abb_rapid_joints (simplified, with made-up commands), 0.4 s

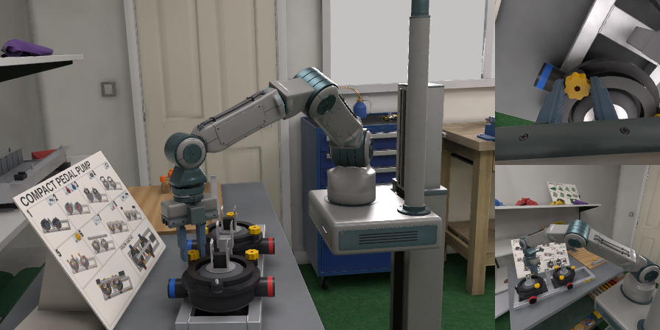R joints -63 55 -39 65 34 70 90, 527 449 975, 0 0 -100, -90 -43 0, 28. Torso joints 544. Base. Camera 466 1494 1399, -6 -97 -22, -100 7 -4
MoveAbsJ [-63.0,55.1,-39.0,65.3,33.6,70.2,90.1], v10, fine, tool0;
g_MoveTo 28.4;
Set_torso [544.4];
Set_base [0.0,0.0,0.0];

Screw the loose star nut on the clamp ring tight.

MoveAbsJ [-67.4,58.3,-49.4,66.1,42.8,72.7,138.5], v150, fine, tool0;
g_MoveTo 0.4;
Set_torso [545.9];
Set_base [-0.1,0.0,0.0];
